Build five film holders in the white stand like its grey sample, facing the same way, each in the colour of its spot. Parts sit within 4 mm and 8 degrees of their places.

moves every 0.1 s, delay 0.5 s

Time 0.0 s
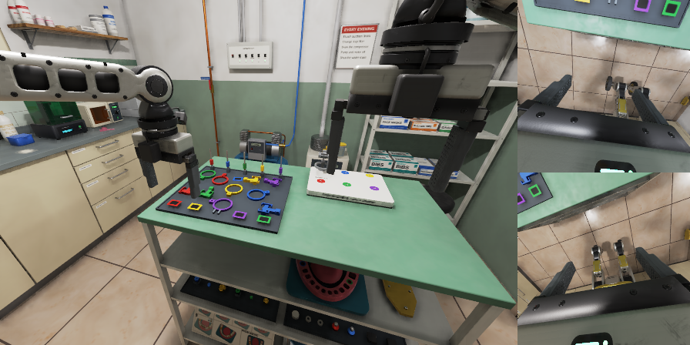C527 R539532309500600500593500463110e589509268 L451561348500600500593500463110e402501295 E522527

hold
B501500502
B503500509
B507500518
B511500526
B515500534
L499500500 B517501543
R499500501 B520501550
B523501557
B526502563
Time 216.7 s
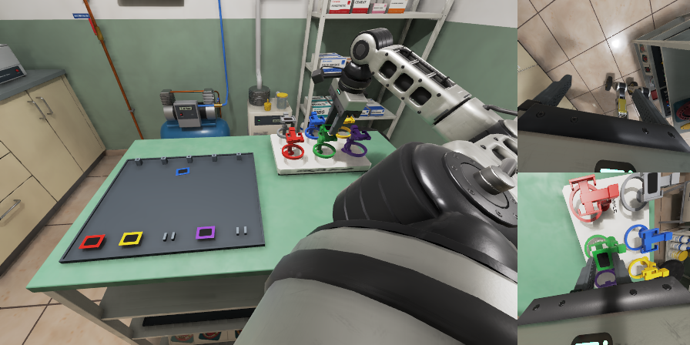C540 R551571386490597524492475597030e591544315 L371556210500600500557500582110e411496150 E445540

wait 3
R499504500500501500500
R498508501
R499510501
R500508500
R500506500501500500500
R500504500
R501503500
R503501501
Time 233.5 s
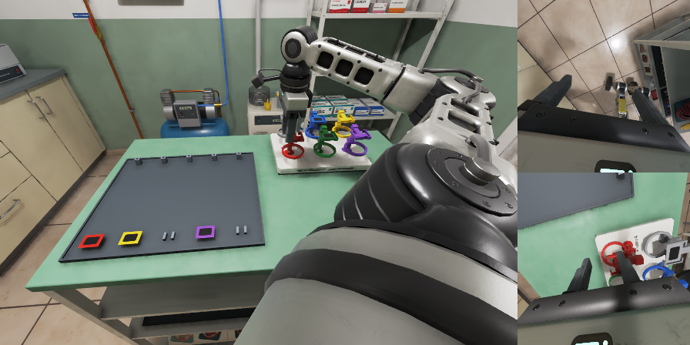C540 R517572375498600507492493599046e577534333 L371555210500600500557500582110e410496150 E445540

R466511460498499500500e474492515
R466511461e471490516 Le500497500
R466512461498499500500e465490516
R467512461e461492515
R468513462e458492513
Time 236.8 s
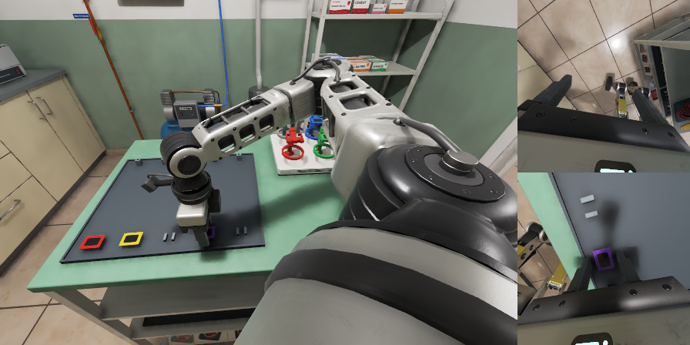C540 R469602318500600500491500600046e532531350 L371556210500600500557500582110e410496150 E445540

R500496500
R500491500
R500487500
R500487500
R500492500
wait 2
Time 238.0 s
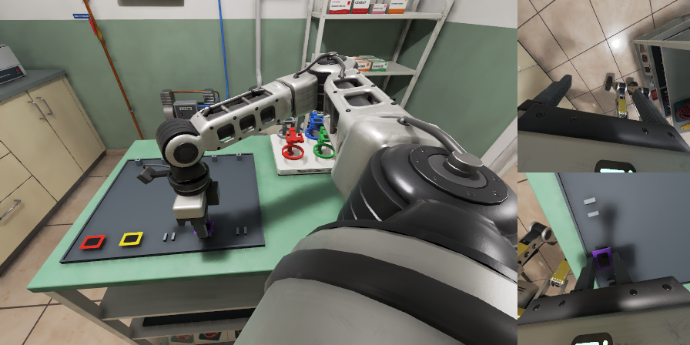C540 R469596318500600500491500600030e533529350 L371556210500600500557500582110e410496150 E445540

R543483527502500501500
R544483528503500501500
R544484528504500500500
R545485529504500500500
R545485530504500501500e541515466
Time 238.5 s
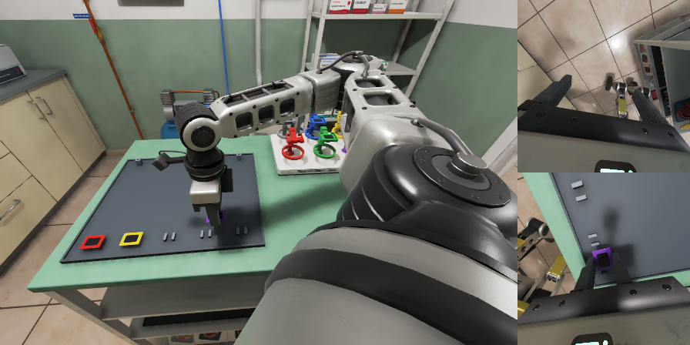C540 R478591324499600500491500600030e545529349 L371557210500600500557500582110e411496150 E445540

R545486530504500501500e536517466
R545487530504500501500e529518467
R546488530505501501500
R546489530505501501500
R546490530505500501500
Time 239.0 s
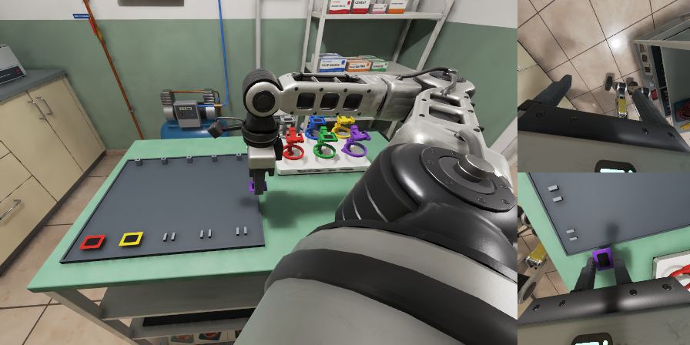C540 R501582339497600505491494599030e575533335 L371557210500600500557500582110e410496150 E445540

R546491531505500501500e515499475
R546492531504501501500e512498479
R546493530504501501500e507501485
R546494530504500501500e505504488
R546495531504500501500
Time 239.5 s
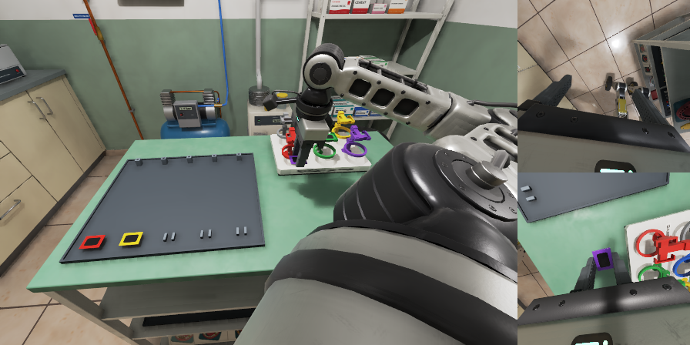C540 R526575355494599513492486599030e591541317 L371556210500600500557500582110e410496150 E445540

R545496530503500501500
R544497528503500500500
R538498525e498499505
R529499520502501500500
R518501513
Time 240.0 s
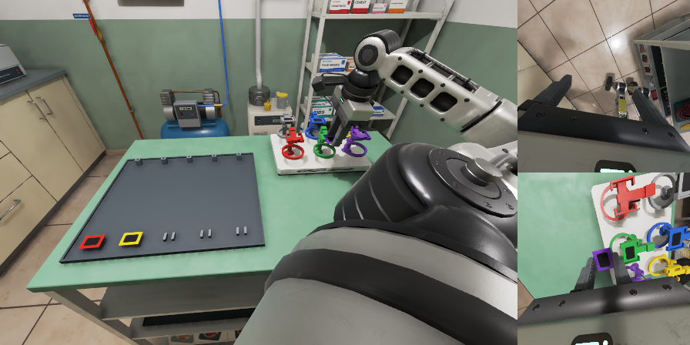C540 R551571372491598520493479598030e597542306 L371556210500600500557500582110e410496150 E445540

R510504507
hold
R500501501
hold
hold
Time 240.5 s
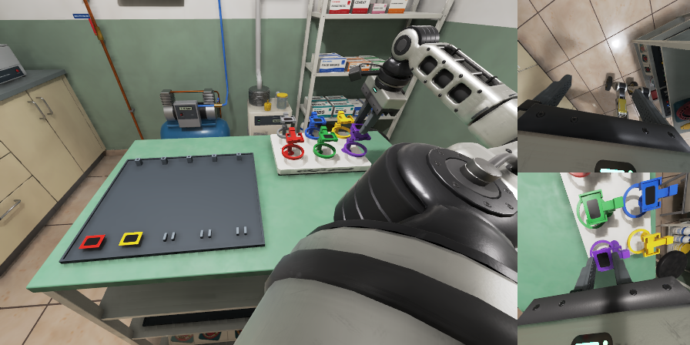C540 R573569385489597524494475597030e596541307 L371556209500600500557500582110e410496149 E445540

hold
hold
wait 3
R500505501
R499510501
R500511501500500501500
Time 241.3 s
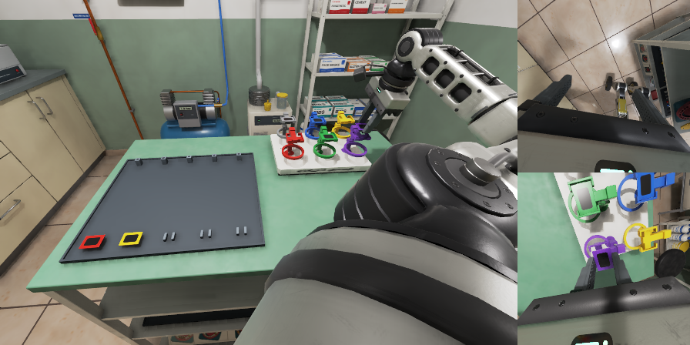C540 R576570387490596525494475597030e596541307 L371556210500600500557500582110e410496150 E445540

R500509501
R500507500
R500504500
R501502500
R503501500
R502501500500500499500
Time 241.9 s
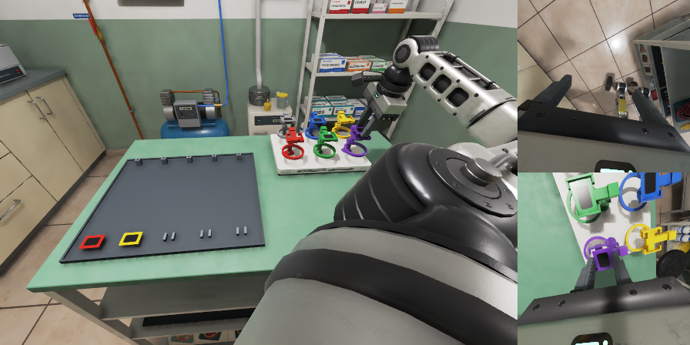C540 R575574388489596525494475597030e596542307 L371556210500600500557500582110e410496150 E445540

R501502500
R500502499500500499500
R500501498
R500500498499500499500
R500500499497500499500
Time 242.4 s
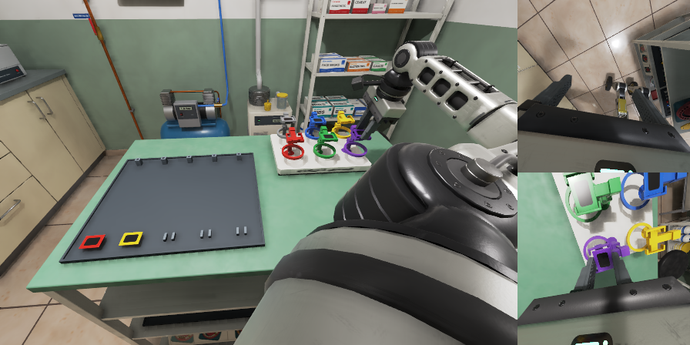C540 R576576388489596525494475597030e597542306 L371556210500600500557500582110e410496150 E445540

R500501500495500499500
R500502500493500498500
R500502500493500497500
R499501500493500497500
R499501501495500498500
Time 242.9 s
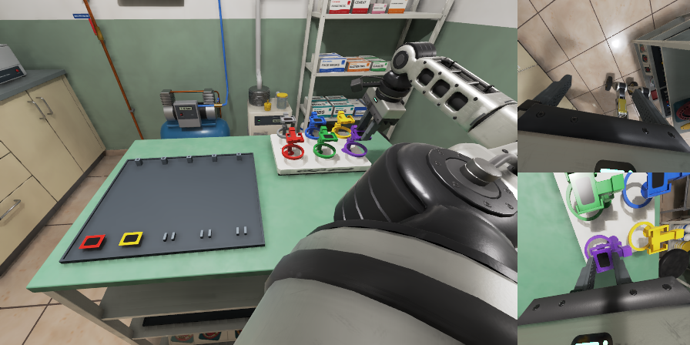C540 R576576387491597524494476597030e597542306 L371556210500600500557500582110e410496150 E445540

R499500501
hold
R500500500
hold
hold
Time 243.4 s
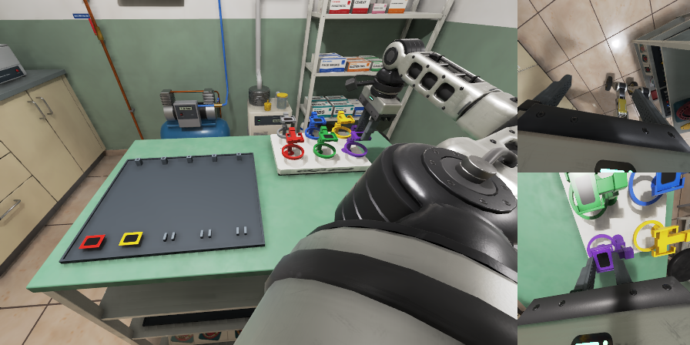C540 R576577387495599512493488599030e594539312 L371556210500600500557500582110e410496150 E445540

hold
R500500500500500500516
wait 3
R499496500
R499489499
R494487495
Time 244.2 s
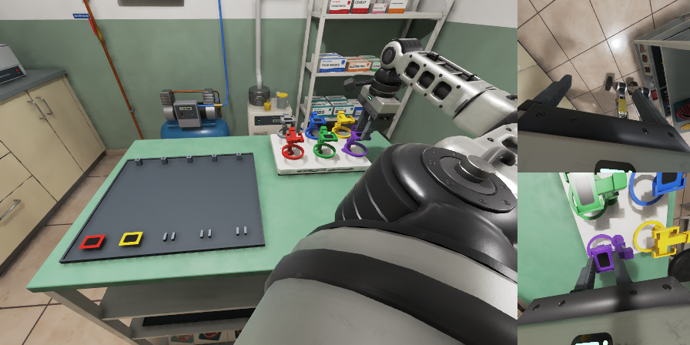C540 R576577387495599511493489599034e594538313 L371556210500600500557500582110e410496150 E445540

R484490491e500502500
R472494486e500503500
R460497481499500500500e501497499
R453499477e501493499
R451499476499500500500
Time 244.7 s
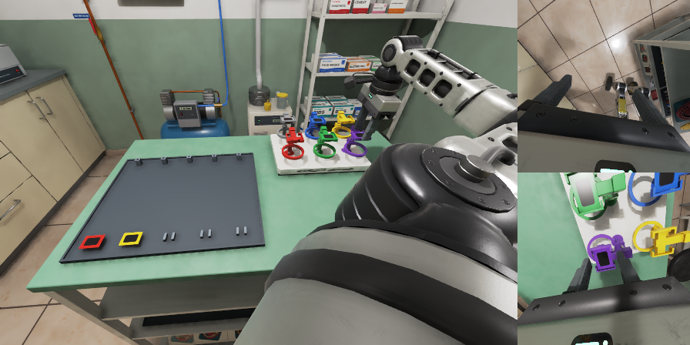C540 R576575387495599511493489599046e594538313 L371556210500600500557500582110e410496150 E445540

R451500476
R450501477499500500500
R450502477498499500500
R450502476498499500500e487498520
R450502476e483498523
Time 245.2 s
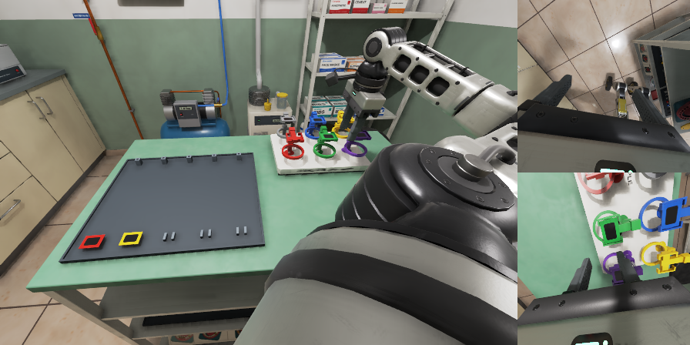C540 R559572379496599510493489599046e594537312 L371556210500600500557500582110e410496150 E445540

R451502476498500500500e479496526
R451503476e476494527
R451504476498499500500e472494529
R451504476498499500500
R451505476
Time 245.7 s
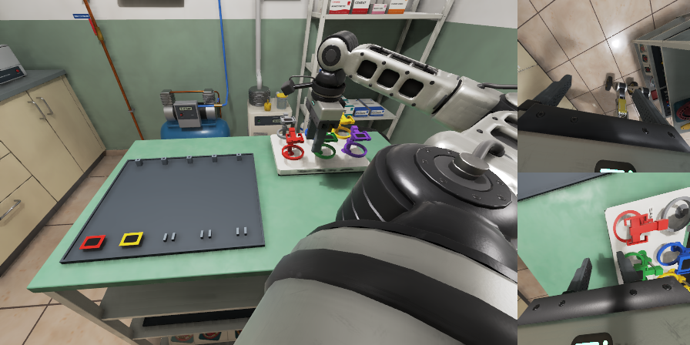C540 R532573366497600508492491599046e590535319 L371556209500600500557500582110e410496150 E445540

R451505477499500500500
R451506477498500500500
R451506476498500500500
R451507476498499500500
R451507477e449496515
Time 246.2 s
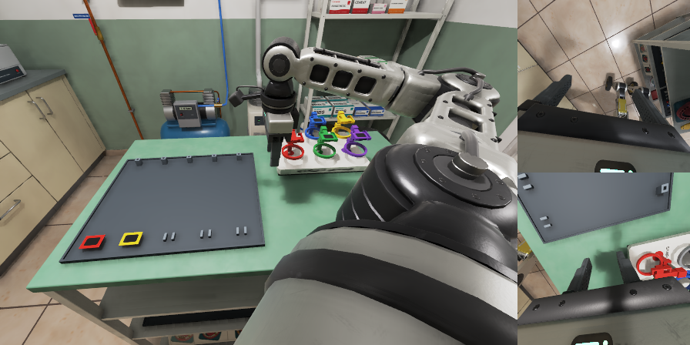C540 R505574352498600506491494599046e576532334 L371556209500600500557500582110e410496150 E445540

R452508477499500500500e446495510
R452509476499500500500
R452509476
R452509477499500500500
R452511477
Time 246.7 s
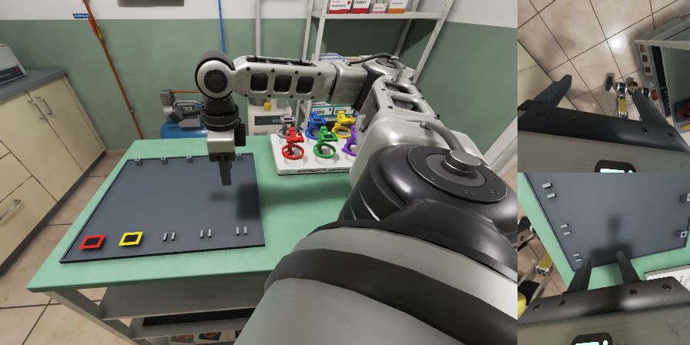C540 R478578339499600503491497600046e550530347 L371556210500600500557500582110e410496150 E445540

R453511477499499500500
R455510478499499500500e454503487
R461510482e461501486
R470511486
R481512492
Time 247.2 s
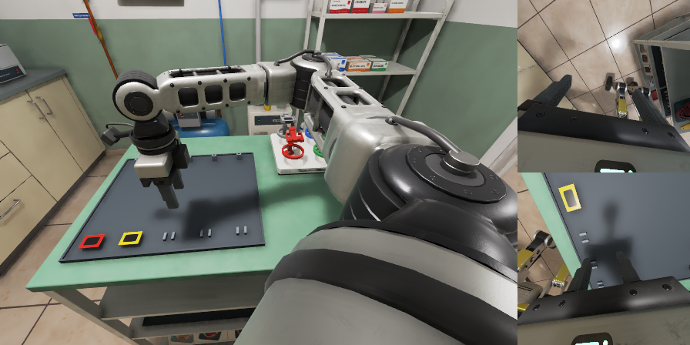C540 R452582326500600501491499600046e520529350 L371556210500600500557500582110e411496150 E445540

R492513497
R498510500
R500505500
hold
hold
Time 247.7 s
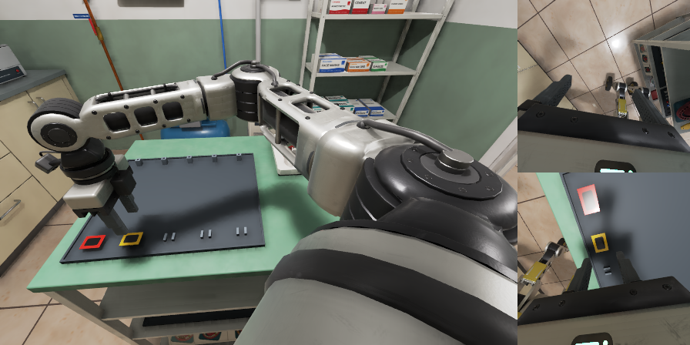C540 R430589315500600500490500599046e497531343 L371557210500600500557500582110e410496150 E445540

hold
hold
hold
hold
R501510500
